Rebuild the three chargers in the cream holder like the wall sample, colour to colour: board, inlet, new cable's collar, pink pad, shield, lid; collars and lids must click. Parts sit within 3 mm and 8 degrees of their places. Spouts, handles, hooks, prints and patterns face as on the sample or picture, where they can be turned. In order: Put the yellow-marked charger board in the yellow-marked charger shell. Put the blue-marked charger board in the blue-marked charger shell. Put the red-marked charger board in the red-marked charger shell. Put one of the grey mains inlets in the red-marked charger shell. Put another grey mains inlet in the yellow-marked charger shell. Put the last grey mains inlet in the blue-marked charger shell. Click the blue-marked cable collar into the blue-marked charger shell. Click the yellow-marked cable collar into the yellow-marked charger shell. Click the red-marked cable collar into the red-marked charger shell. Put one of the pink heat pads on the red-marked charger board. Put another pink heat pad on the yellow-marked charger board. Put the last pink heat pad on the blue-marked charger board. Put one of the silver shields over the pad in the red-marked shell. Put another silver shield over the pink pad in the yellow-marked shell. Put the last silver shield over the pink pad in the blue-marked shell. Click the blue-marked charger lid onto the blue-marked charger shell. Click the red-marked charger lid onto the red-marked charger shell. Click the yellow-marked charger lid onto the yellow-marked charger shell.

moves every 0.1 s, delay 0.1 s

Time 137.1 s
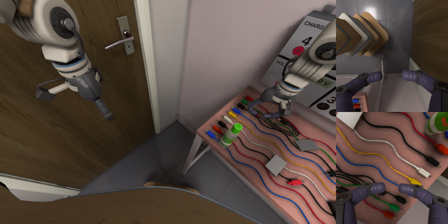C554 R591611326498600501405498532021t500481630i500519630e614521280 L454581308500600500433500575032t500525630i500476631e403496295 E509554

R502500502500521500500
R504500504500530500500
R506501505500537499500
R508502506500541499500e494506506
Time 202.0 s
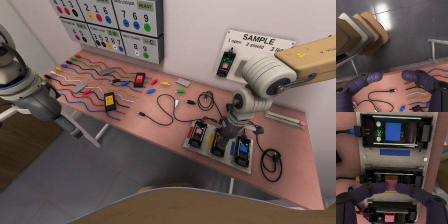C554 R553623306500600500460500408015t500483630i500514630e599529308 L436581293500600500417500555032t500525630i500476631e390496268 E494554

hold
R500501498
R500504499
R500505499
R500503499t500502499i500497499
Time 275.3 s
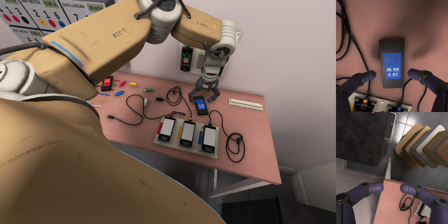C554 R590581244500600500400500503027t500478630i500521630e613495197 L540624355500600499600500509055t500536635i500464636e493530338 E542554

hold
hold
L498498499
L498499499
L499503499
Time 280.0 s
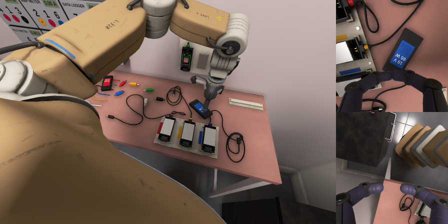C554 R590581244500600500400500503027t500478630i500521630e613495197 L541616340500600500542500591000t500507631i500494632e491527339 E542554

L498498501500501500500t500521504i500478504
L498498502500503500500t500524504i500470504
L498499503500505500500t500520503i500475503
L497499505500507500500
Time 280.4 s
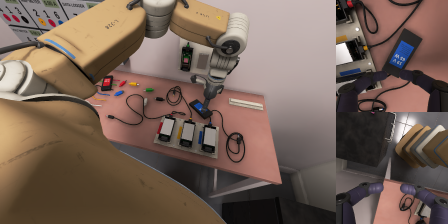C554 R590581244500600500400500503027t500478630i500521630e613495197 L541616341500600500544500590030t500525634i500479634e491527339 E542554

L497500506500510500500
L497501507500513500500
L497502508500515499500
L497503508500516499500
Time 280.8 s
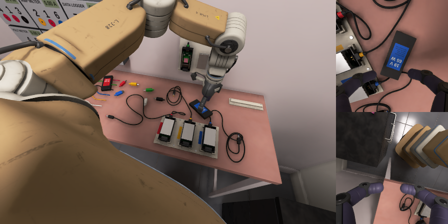C554 R590581244500600500400500503027t500478630i500521630e613495197 L540617344500600500557500582054t500536635i500465635e490526339 E542554

L496505507500516500500
L497507505500515500500
L498508504501512500500
L498507502501510500500
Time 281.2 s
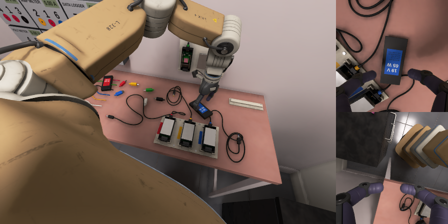C554 R590581244500600500400500503027t500478630i500521630e613495197 L540620347500600500574500567055t500536635i500465635e490527339 E542554

L498506501500507500500
L498506500500504499500
L499505500
L498503500500501500500
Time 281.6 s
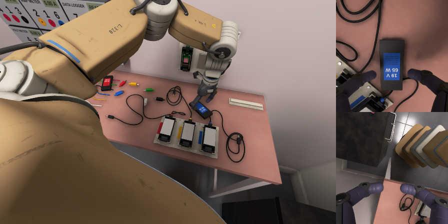C554 R590581244500600500400500503027t500478630i500521630e613495197 L539623348500600500581500558055t500536635i500465635e491529339 E542554

L498501499
L499500499
hold
hold
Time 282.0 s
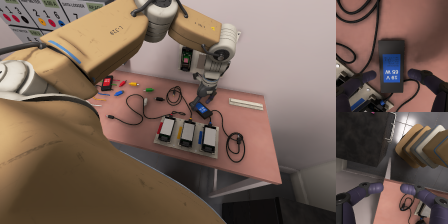C554 R590581244500600500400500503027t500478630i500521630e613495197 L539624348500600500582500557055t500536635i500465635e491529339 E542554

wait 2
L498502499500501500500
L498506498500503500500
L498508498
L498507499
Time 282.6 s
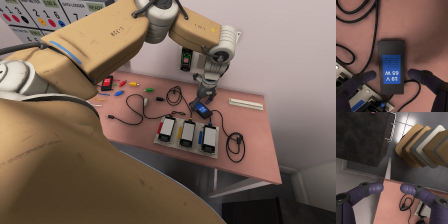C554 R590581244500600500400500503027t500478630i500521630e613495197 L539626348500600500583500556055t500536635i500465635e491530339 E542554

L498505499
L499504499
hold
hold
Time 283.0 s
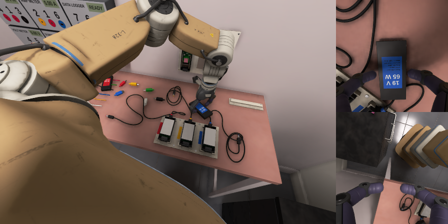C554 R590581244500600500400500503027t500478630i500521630e613495197 L539629348500600500583500555055t500536635i500465635e492532339 E542554

Lt500497497i500505495
Lt500495495
hold
Li500504499
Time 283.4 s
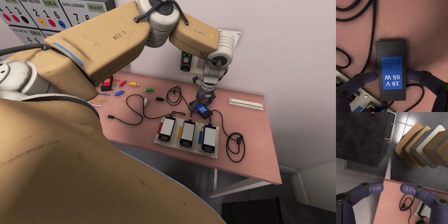C554 R590581244500600500400500503027t500478630i500521630e613495197 L539629348500600500583500555047t500532632i500469631e492533339 E542554

Lt500500502i500505499
L498499499t500492501i500515495
Lt500484497i500524489
Lt500482494i500524489
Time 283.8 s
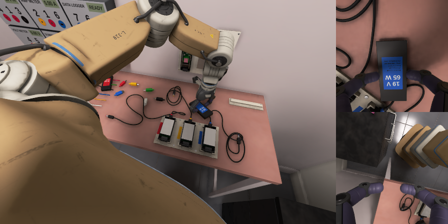C554 R590581244500600500400500503027t500478630i500521630e613495197 L539629348500600500583500555043t500532633i500472630e492533339 E542554

Lt500482492i500525487
Lt500482489
Lt500483489i500526486
hold
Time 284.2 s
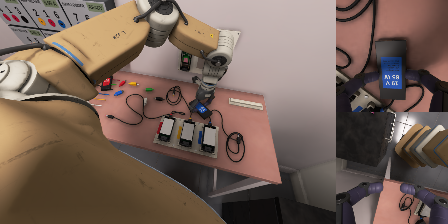C554 R590581244500600500400500503027t500478630i500521630e613495197 L539629348500600500583500555042t500530632i500471631e492533339 E542554

hold
L499493499
L499488499500499500500
L498484498500493500500
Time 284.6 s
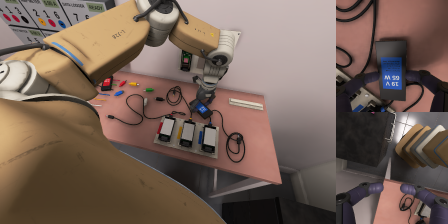C554 R590581244500600500400500503027t500478630i500521630e613495197 L539628348500600500583500555042t500530630i500471631e491532339 E542554

L499481495500485500500
L499480489500473501500
L499482483499464502500
L500485477498458502500t500484492e503495497
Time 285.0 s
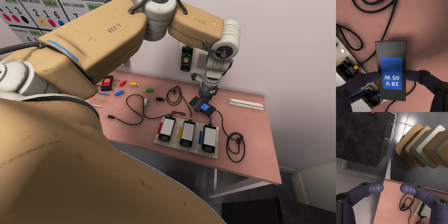C554 R590581244500600500400500503027t500478630i500521630e613495197 L539620345499600500563501578042t500530630i500471631e490529339 E542554

L501489474498456501500e505492495
L501492472498455501500e504494496
L500495471498456501500e503496497
L500497471498455501500e503500498
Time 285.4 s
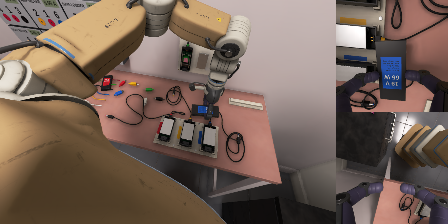C554 R590581244500600500400500503027t500478630i500521630e613495197 L540616334499600497503503600042t500530630i500471631e491526338 E542554

L500499471497455500500e502507500
L501500471497455500500e501504500
L500501472497455500500e502505499
L500502473498455499500e501510501
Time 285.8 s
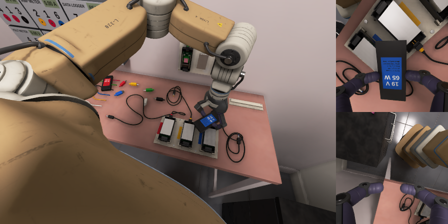C554 R590581244500600500400500503027t500478630i500521630e613495197 L541616321502600494441506580042t500530630i500471631e491526338 E542554

L500503474498456499500e502508500
L500505479498464499500e503504499
L500506484499473499500e505505497
L500506490499485499500
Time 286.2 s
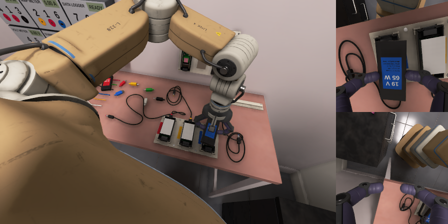C554 R590581245500600500400500503027t500478630i500521630e613496197 L542619311507600494406509534042t500530630i500471631e492529338 E542554

L499506494499493499500
L498504498
L498501499500500500500
L499499500
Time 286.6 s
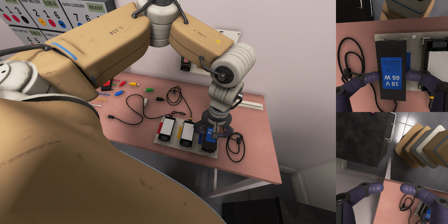C554 R590581244500600500400500503027t500478630i500521630e613495197 L542621309508599494403510524042t500530630i500471631e493532338 E542554

hold
hold
hold
L498499500500500498500
L498500500499500496500
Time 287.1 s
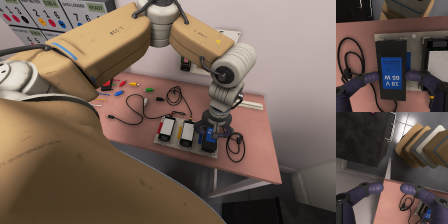C554 R590581244500600500400500503027t500478630i500521630e613495197 L542621309508599494404509525042t500530630i500471631e493532338 E542554

hold
L498501500500500499500
L499502500
L499502500t500484493i500527485
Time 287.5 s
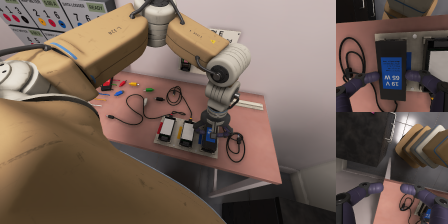C554 R590581244500600500400500503027t500478630i500521630e613495197 L542622309512599493404513524042t500530630i500471631e492532339 E542554

hold
hold
hold
L499501499
L499504499
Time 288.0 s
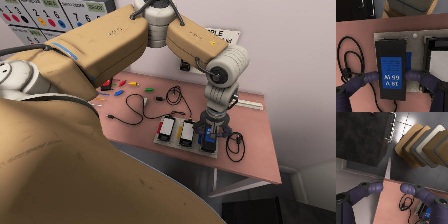C554 R590581244500600500400500503027t500478630i500521630e613495197 L542623310512599494404513524042t500530631i500471631e492533339 E542554

L499504499
L499503499
L499505500
L498509500
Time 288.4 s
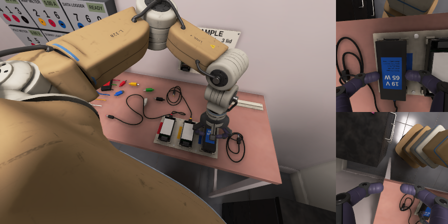C554 R590581244500600500400500503027t500478630i500521630e613495197 L543625309512599494404513524042t500530630i500471631e492534339 E542554

L498513500
L498515500
L498514500i500527489
L498512500
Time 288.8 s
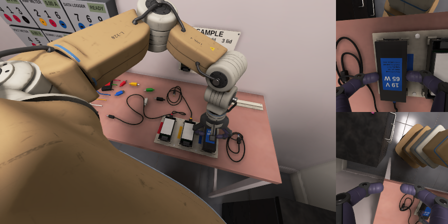C554 R591581245500600500400500503027t500478630i500521630e613496198 L543626310512599494404513524044t500531628i500471628e493536340 E542554

L498506500
L497499500
L497494500
L497491500
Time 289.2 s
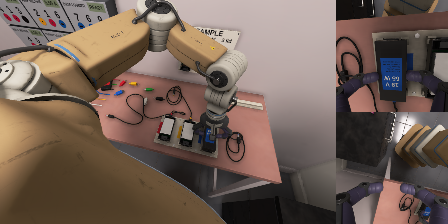C554 R591581245500600500400500503027t500478630i500521630e613496198 L543625310512599494404513524043t500531629i500471629e492535339 E542554

L498491499
Lt500483492i500527486
hold
hold
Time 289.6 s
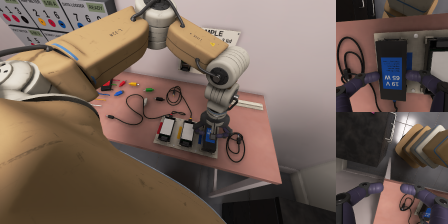C554 R590581244500600500400500503027t500478630i500521630e613495197 L543623309512599494404513524043t500531630i500471631e492534339 E542554

hold
L498501500
L498504500t500487495i500521490
Lt500495498i500508497
Lt500501500i500499500
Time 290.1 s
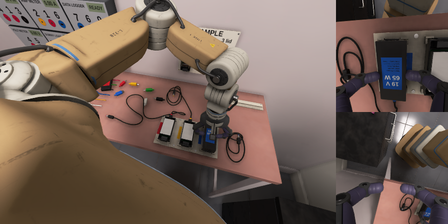C554 R590581244500600500400500503027t500478630i500521630e613495197 L543624309512599494404513524043t500531630i500471631e492535339 E542554

Lt500504500i500497500
Lt500505501i500495501
L499499499t500504501
Lt500501501i500498501
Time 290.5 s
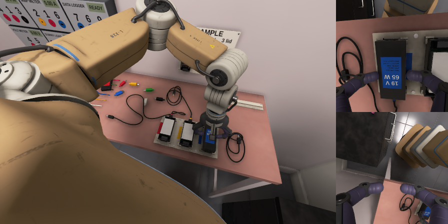C554 R590581244500600500400500503027t500478630i500521630e613495197 L542624310512599494404513524048t500534631i500469631e492535339 E542554

Lt500499500
hold
hold
L498493500t500501503i500497504
L495486502
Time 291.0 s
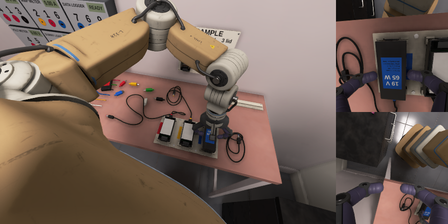C554 R590581244500600500400500503027t500478630i500521630e613495197 L542625309512599494404513524050t500534631i500467632e492535339 E542554

L485481509i500498503
L473481516500499500500e474486515
L463486523e464487518
L457492527500499501500
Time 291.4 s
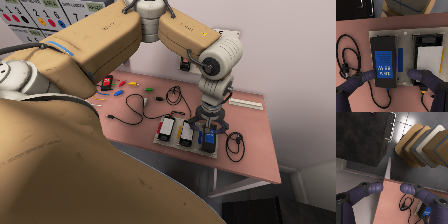C554 R590581244500600500400500503027t500478630i500521630e613495197 L536618313512599494404513524054t500535634i500464636e485530343 E542554

L455496529500498501500t500501501
L456498529501497501500
L456500529501497501500
L455500529501497502500
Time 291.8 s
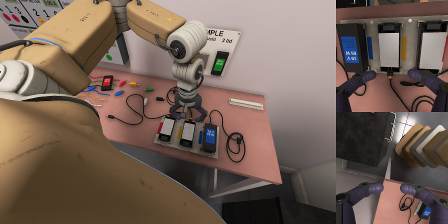C554 R590581244500600500400500503027t500478630i500521630e613495196 L518616325512599495403513521055t500536635i500464636e465528350 E542554

L455499529500496502500e452499503
L455499529500496502500
L456499528501496502500
L457499528501495502500
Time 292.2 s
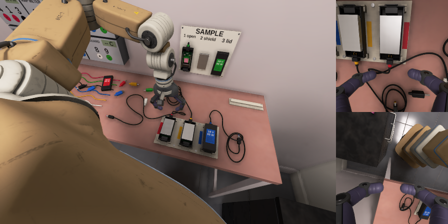C554 R591581244500600500400500503027t500478630i500521630e613495197 L499616338510599495402511516055t500536635i500464636e443529352 E542554

L457498529501494503500
L456499528501494503500
L455499529502493503500
L455499529502493503500
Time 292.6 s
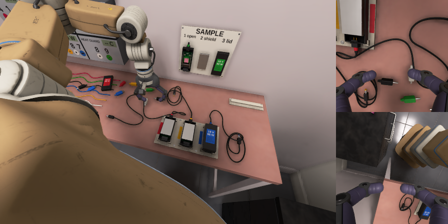C554 R591581245500600500400500503027t500478630i500521630e613495197 L480616351508600497401508508055t500536635i500464636e425531348 E542554

L457498528501494503500
L456498529501494503500
L457498528501495502500
L456499529501495502500
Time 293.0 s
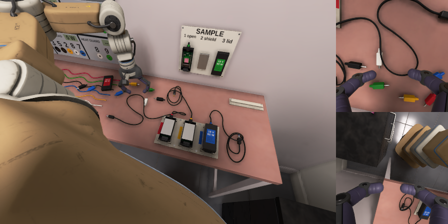C554 R591581245500600500400500503027t500478630i500521630e614495197 L461616364505600498400505499055t500536635i500464636e412534342 E542554

L457499528502496502500
L458498528502496502500
L457498529501497502500
Re500500501 L457498529501497502500e504496503
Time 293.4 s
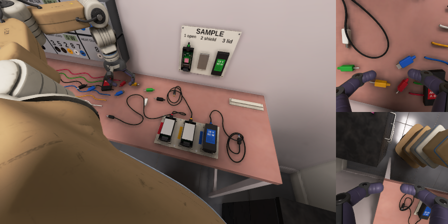C554 R591581245500600500400500503027t500478630i500521630e614495197 L442617376503600499400503492055t500536635i500464636e407536338 E542554

L458500528501498502500
L458502529502498502500
L462510525501498502500
L470516521
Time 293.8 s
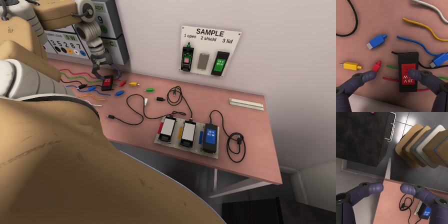C554 R591581245500600500400500503027t500478630i500521630e614495196 L423618389502600499401502488055t500536635i500464636e409535340 E542554

L483515513
L493511506
L499506501
hold
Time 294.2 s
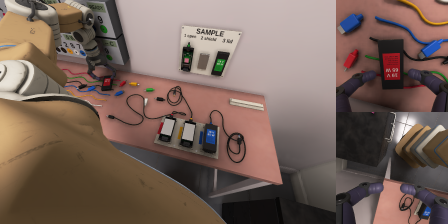C554 R591581244500600500400500503027t500478630i500521630e614495196 L414624395501600499401501487055t500536635i500464636e417537344 E542554

hold
hold
hold
hold
L501498498
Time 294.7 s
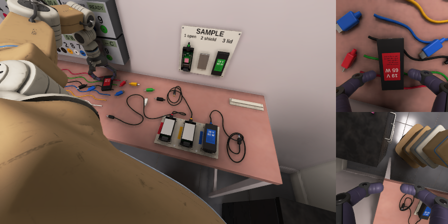C554 R591581244500600500400500503027t500478630i500521630e614495196 L414625395501600500401501488055t500536635i500464636e417538344 E542554

L502497497
hold
hold
L500499497
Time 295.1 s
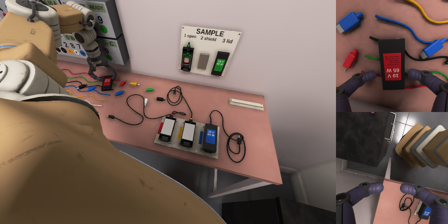C554 R591581244500600500400500503027t500478630i500521630e614495196 L414625395501600500401501488055t500536635i500464636e416538344 E542554

L500503496
L500506495501499500500
L500508496
L500508497
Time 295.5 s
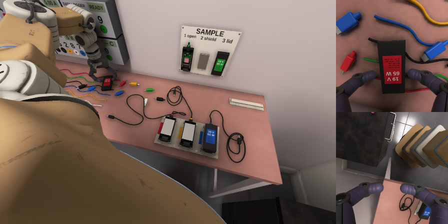C554 R591581244500600500400500503027t500478630i500521630e614495196 L414627394500600500401500487055t500536635i500464636e415538343 E542554

L500506498
L501504498500500500500
L500501498
hold
